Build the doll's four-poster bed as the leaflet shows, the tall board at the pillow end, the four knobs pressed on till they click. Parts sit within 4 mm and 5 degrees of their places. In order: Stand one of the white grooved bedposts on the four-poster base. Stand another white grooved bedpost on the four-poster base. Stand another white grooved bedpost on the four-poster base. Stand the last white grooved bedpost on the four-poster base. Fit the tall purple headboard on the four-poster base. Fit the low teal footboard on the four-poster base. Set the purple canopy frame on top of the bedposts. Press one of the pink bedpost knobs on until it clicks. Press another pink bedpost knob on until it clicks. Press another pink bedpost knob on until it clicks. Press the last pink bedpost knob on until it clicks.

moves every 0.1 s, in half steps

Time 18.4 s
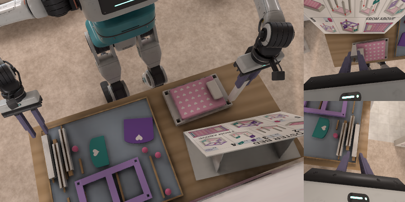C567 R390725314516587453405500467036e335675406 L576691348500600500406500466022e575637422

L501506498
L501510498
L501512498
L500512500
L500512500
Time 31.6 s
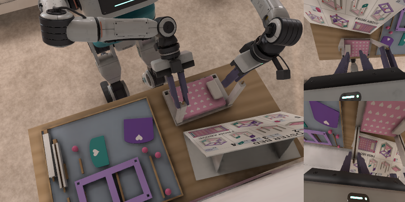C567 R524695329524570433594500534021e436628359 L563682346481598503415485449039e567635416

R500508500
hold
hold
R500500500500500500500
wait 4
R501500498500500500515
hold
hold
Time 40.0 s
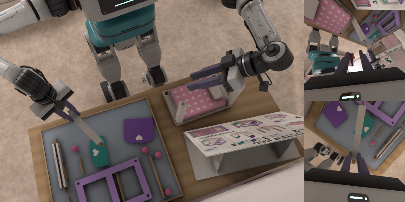C567 R428712328519598498434511425021e352656372 L527677343425565509472481406039e566647410

R594466541490462485500 L433488496533476536500
R595466539490462485500 L437488495532480534500
R595466539490462485500 L443490496529484529500
R594464541487462486500 L454500500518490518500
R592464541485462485500 L468508503507496506500e511508505
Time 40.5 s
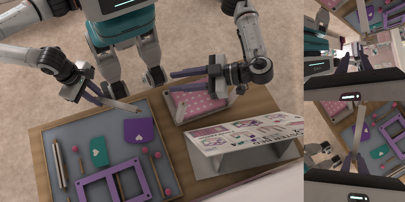C567 R454703340533594496467507406021e360651365 L512676343410543510489500401039e569656410

R587466539485466485500 L482506503e507498506
R576470534487470486500 Le502498501
R558478523490478491500
R537486515493486494500
R517494507497492495500
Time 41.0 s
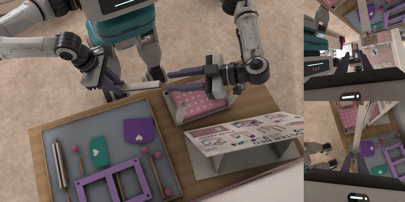C567 R470697347542591495489500401021e368646360 L511676343410543510489500401039e570656411

R503498503499498498500
hold
hold
L485508502499500502500
L470516504
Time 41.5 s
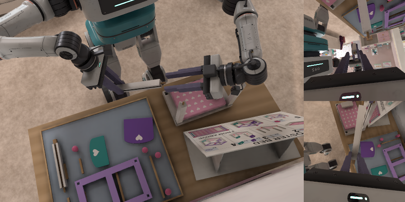C567 R470697347542591495489500401021e368646360 L508678343410542510489500401039e570656411

L463520504
L459520505
L459520505
L461518506
L468514503
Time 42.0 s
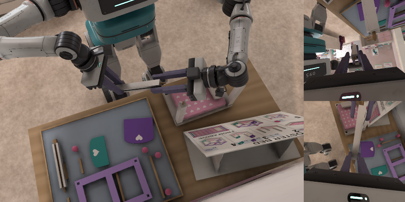C567 R470697347542591495489500401021e368646360 L497683344410542510489500401039e571659412

L479510502
L489506501
hold
hold
L500498500500500500461
hold
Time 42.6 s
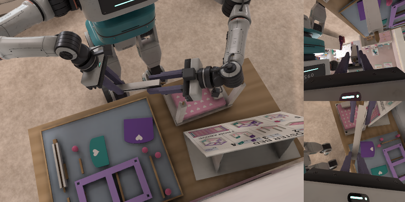C567 R470697347542591495489500401021e368646360 L495684344410542510489500401039e571660411

hold
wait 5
R500500500500500500515
hold
hold
hold
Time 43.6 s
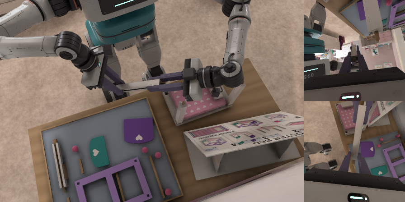C567 R470697347542591495489500401036e368646360 L495684344410542510489500401021e571660411

hold
L500500500
R496490501
R489474501
R474464495502504501500 L509500505501498496500
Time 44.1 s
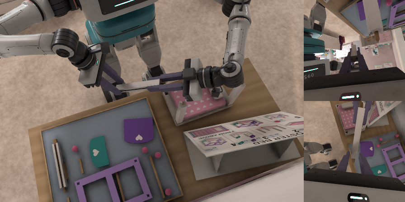C567 R468693347542591495489500401036e367646360 L495684345410542510489500401021e571660411

R458464486503508503500 L527502514504498487500e514474516
R446482470509516507500 L549504526505496474500e523458527
R437516451514528510500e480506513 L571504537508494465500e528448541
R432542437515534513500 L589506544508490457500
R430548432515536515500 L599508549509488453500
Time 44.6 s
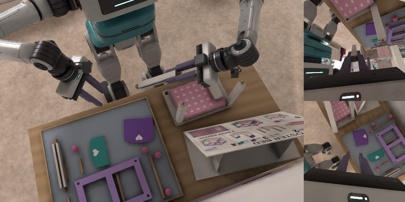C567 R452695335534594496466509406036e361647364 L514685354426567507498508400021e578648421

R429552434515538515500 L600506551510488451500
R431552435513538514500 L602504550508486450500e518444555
R432552433510538515500 L602504550506484450500e515446556
R432550433508538517500 L604504550505484452500e513454558
R432550433508538515500 L604502550503484451500
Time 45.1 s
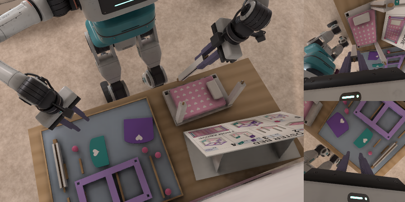C567 R434708318521598498436512424036e360651364 L539686367460591504516511402021e584634437

R432550433506538514500 L604500550501482451500
R430550432506538516500e516502486 L599502547500482454500
R432550433506538516500e521500483 L590506542499484458500
R435548434504538516500e524504482 L566514531499490468500
R438546439502534515500e526508480 L531524515500496485500
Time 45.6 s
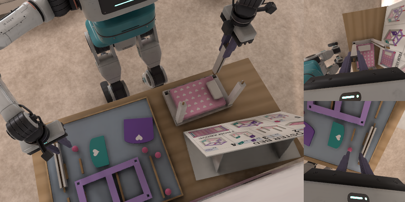C567 R414723298505600501410505456036e366653359 L565689379499600499534500406021e587629450

R450536450501528513500e523508484 L507524504501498496500
R467524464498520508500e515504490
R481512480497510503500
R494504492499504502500
hold
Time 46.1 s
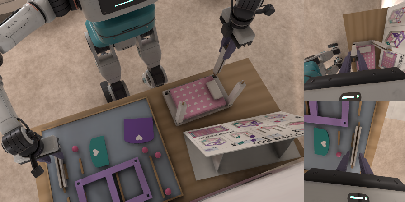C567 R407728291500600501405500468036e370654356 L565691379500600500534500406021e587630451

hold
R500500500 L500500500
L500502500
L502508501
L502512501
L502512499
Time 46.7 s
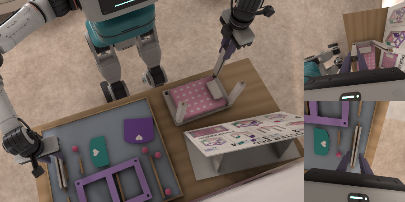C567 R407728291500600500405500468036e370654356 L565693379500600500534500406021e588631451

L502510499
L502510501498502499500
L502510501
L500510500
L500510500
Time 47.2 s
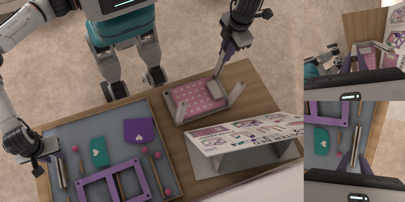C567 R407728291500600500405500468036e370654356 L566696379500600499533499406021e588632451

L500510500
L500510500
L501512498
L502514499500500500500
L502510499
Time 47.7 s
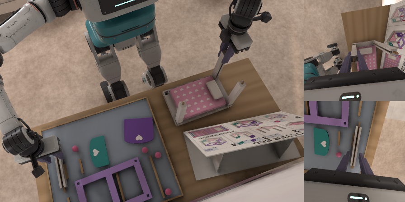C567 R407728291500600500405500468036e370654356 L565699379499600500533500406021e589633451

L502508501
L500508500
L500510500
L501510498
L501508498e498494499
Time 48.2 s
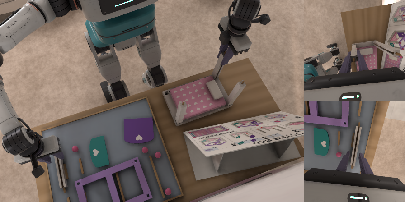C567 R407728291500600500405500468036e370654356 L565701379499600500533500406021e589634451

hold
hold
L502506501
hold
L500500500
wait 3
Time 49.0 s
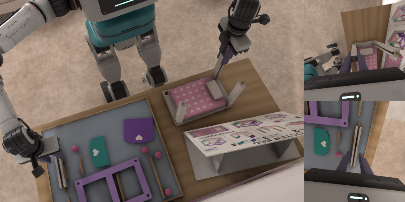C567 R407728291500600500405500468036e370654356 L565701379500600499533500406021e589633451

R500514500 L501500498500500500514
R500528500
R498536499
R501536498498500499500
R500530500
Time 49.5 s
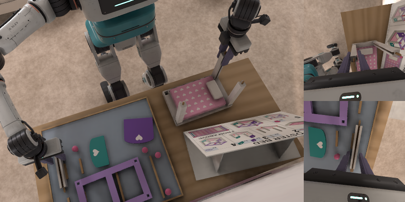C567 R407735291500600500405500468036e370657356 L565701379500600500533500406035e589633451

R500520500
R500510500
hold
hold
R500500500500500500464
hold
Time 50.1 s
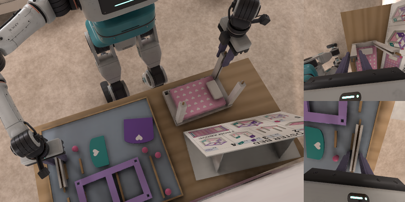C567 R407738291500600500405500468036e370658356 L565701379500600499533500406035e589633451

hold
hold
hold
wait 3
R500480500 L500480500
R502462501 L498458499
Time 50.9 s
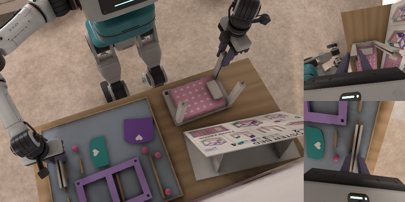C567 R407736291500600500405500468021e370657356 L565699379500600500533500406035e589633451

R516448511502492494500 L493442496499500502500
R533446524506482487500 L482438491501500504503
R554458538508472477500 L457444477502498509500
R573474552511462470500 L429456463503498513500e467472455
R582484556510456465500 L409472454502498515500
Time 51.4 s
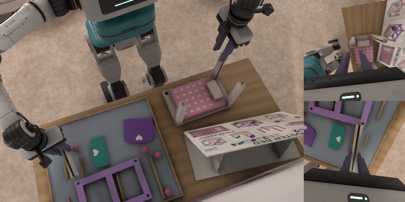C567 R419724299515599507415516449021e367655358 L556684374493600500534503406038e583626445

R584484557506456462500 L400482449501496517500
R585484559503458459500e488508507 L398486448503496519500
R585482559501460459500 L398484448503498519500
R583482559499460458500 L398484448503498519500
R583482559498462456500 L399486447503496519500e448500442
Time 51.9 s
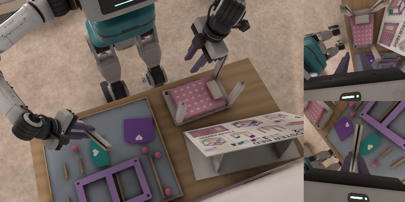C567 R442720316544587521454542422021e364659360 L528679360476597503536512407038e571625426

R584482557494464455500 L399486447501496519500
R582480556490466454500 L400484449501496519500
R581480558488468453500 L403484452501496519500
R581480558488468453500 L414490457501498517500
R582478556486472453500 L441506473501498511500
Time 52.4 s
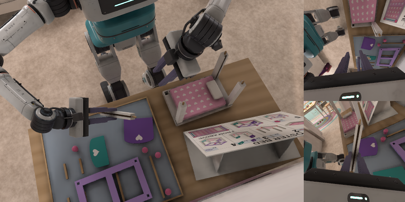C567 R464714332569565533502544410021e363665360 L501675346460591505536520409038e555628411

R580478556485474450500e505526497 L468518489
R575478552482478453500 L487512496
R566482546485484458500
R548488534488488468500 L500502500
R529492521491492479500
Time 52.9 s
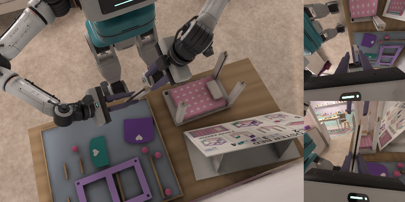C567 R482709345582541540532526409021e365673359 L497678344458591505536521409038e554629409

R514494510496498491500
hold
R500500500
hold
L500502500
L493514502
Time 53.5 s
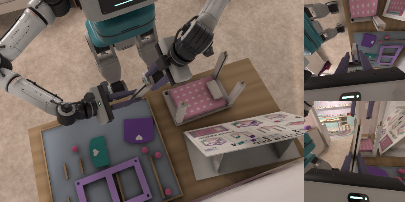C567 R485709347584536541535521409021e365674359 L497678344458591504536521409038e554629410

L485530502
L482538503500502500500
L481540501
L481540501e501508498
L482540503
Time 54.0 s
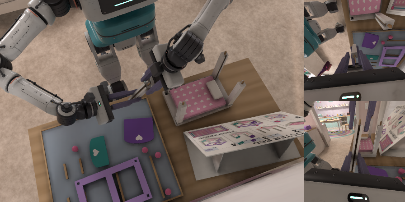C567 R485709347584536541535521409021e365674359 L492688345458591505535521409038e555632408

L487532503
L491522502
L494510500
hold
hold
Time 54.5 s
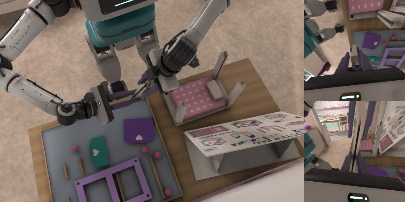C567 R485709347584536541535521409021e365674359 L490693345458591505535521409038e555634407

L502500501500500500462
hold
hold
hold
hold
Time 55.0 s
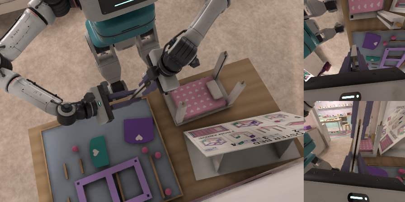C567 R485709347584536541535521409021e365674359 L490693345458591504535521409022e555634408

hold
hold
hold
R500500500500500500515
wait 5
R491496495
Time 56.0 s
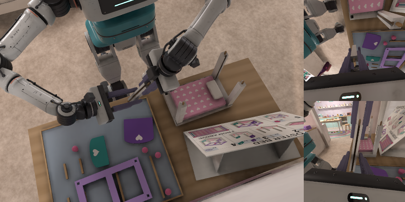C567 R485709347584536541535521409036e365674359 L490693345458591505535521409022e555634408

R476490489
R464486480496498501500 L502498501502496499500
R457488469486492504500 L507498504505486495500
R467500464474486509500 L514496508508474492500
R491516466463478514500e532478474 L523494515512464487500
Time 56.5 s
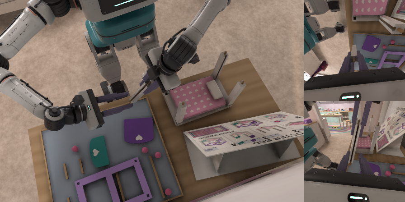C567 R476706341581541541538515409036e364672360 L491693346460592504542523412022e555632409

R507528469456472517540 L528492518515456483500
R511530470453468518540 L528490518517452484500e494460521
R511532468455466519540 L528490518515450483500
R513532468457464519540 L528492520513448483500
R511532468461462520540 L530492519513448483500
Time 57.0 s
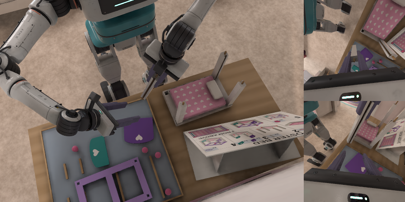C567 R479715331558572538567486427076e380666350 L499691351474597502582523448022e554622415

R511528468463458521540 L530490519511448482500
R511528468465456519540 L528492518509446482500
R509528467467456520520 L528492518507446483500
R510528465471456521500 L528490520507448483500e480462528
R510526465475454524500 L529490521505446483500
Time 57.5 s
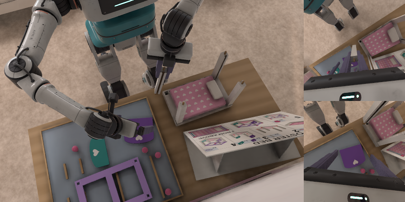C567 R481722323531590532591482462128e402661345 L506689356488599501599512492022e550612422

R509524467477454523500 L528492518502448484500
R508522471479456521500 L527498516502454486500
R505520474484464518500 L520510512501466490500
R505512483490476512500 L509522507499484496500
R503506490496486507500 L501524502501496498500
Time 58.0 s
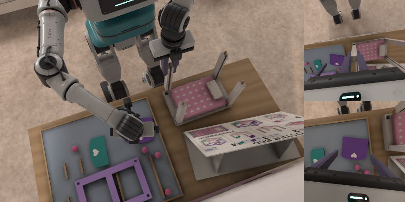C567 R483728315501598521600498505128e423660345 L513690361500600500594500533022e547606426

hold
R501502498 L500502500500500500500
hold
hold
L498502499
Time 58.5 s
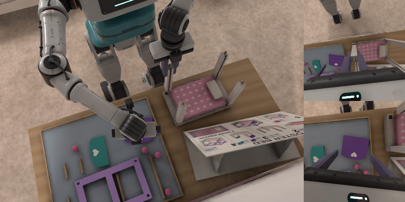C567 R484728314499598520600500507128e424660346 L513691361500600500594500533022e547607425

L498506499
L498510499
L498512499
L498512499
L498510499
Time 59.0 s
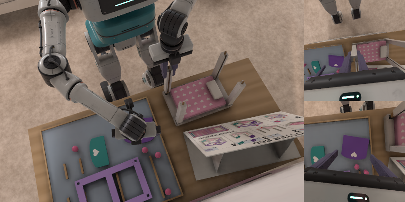C567 R484728314499598520600500507128e424660346 L512694360500600500594500533022e546608424

L498510499500498500500
L500510500e512510495
L500512500e516512494
L502512501
L500510500
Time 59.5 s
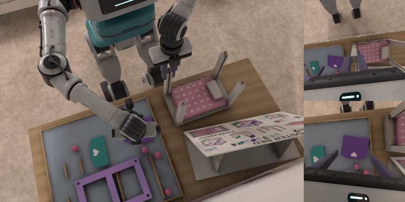C567 R484728314499598520600500507128e424660346 L512697360500600500594500534022e548610423

L500510500
L500512500
L500512500
L500510500
L500510500
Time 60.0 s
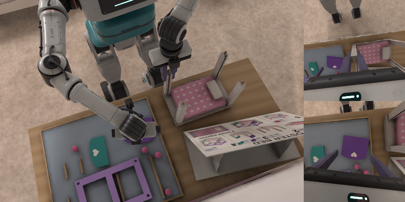C567 R484728314499598520600500507128e424660346 L512700360500600500594500534022e549610422

L500510500
hold
L500506500
hold
hold
L500500500
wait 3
R500512500 L500500500500500500514
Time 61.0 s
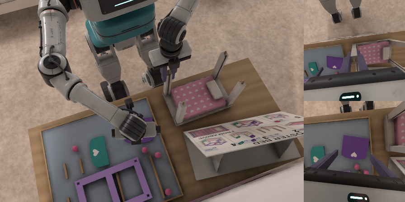C567 R484728314499598520600500507128e424660346 L512701360500600500594500534022e549611422

R500528500
R499536502
R499534502
R499526502
R499520502
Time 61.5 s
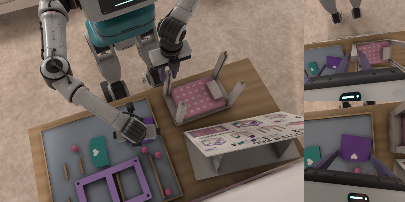C567 R484737315499598520600500507128e424664345 L512701360500600500594500534036e549611422

hold
R500502500
hold
R500500500500500500460
R500500500500500500460
R500500500500502500460
hold
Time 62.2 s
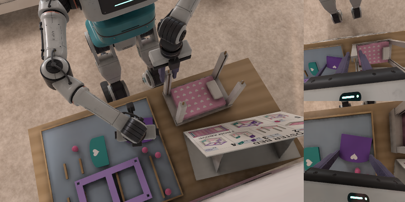C567 R484738315499598520600500506118e424664345 L512701360500600500594500534036e549611422

R500500500500500500460
R500500500500500500490
R500500500500500500490
R500500500500500500490
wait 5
R500482500
R500460500
R498440506496494499500 L500500500
R497430512491484495500 L500498500
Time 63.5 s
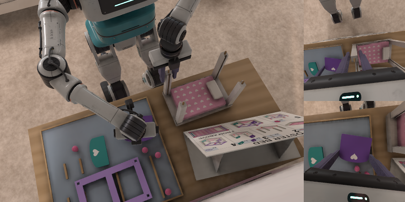C567 R483732315499598520600500507118e422660345 L512701360500600500594500534036e549611422

R491424518483470493500 L500482500
R489422526477460492500 L500460500
R487422532473454492500 L498434499499502502500
R486424534471452494500 L494418498498504506488
R486424534470450496500 L487416488497512518500
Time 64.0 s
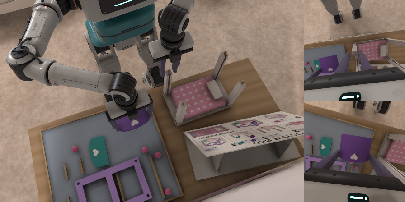C567 R480708322504600495589499545118e406648346 L512687360498600499594502533036e549608425

R486424534471450500500e460454516 L475426478497524532500
R487424532470452504500e468452518 L470450473494530542500
R487424532469454508500 L469472470491532545500
R487424532468454510500 L467482470487532546500
R487424532468454512500 L467486470485530548500
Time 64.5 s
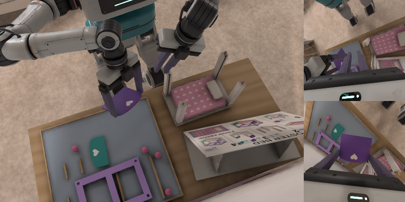C567 R476687331509594467559521578118e396636351 L504674353461592498592539505024e561617423

R487426530470458512500 L469486470483528547500
R489434526473464513500 L469484470479528546500
R492452521480474511500 L469482470477526545500e527560485
R494470513488484507500 L471482471474522547500e524560482
R498486506495494505500 L471480471472520546500
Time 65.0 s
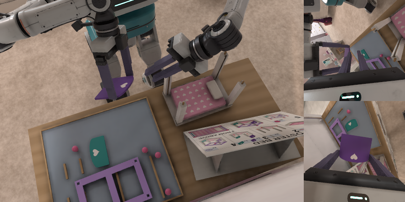C567 R474672338513586450531545584118e393629355 L495670345425566496564572472024e570634418

L473480472470518546500
R500500500500500500500 L473482472472516542500
L474484476475512537500
L471494486483506524500
L473504492493502510500
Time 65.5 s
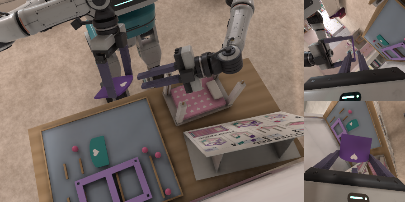C567 R474671338512585449530545584118e394628355 L488666338406535495532578447024e572651413

L482504499
hold
L500500500500500500500
hold
L498502501
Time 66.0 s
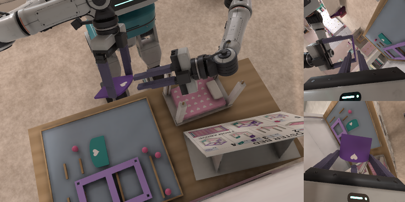C567 R474671338512585449530545584118e394628355 L486666338406534495531579446024e571652412

L483506501
L469510500499500498500
L459514499
L459516499
L468514497500498500500
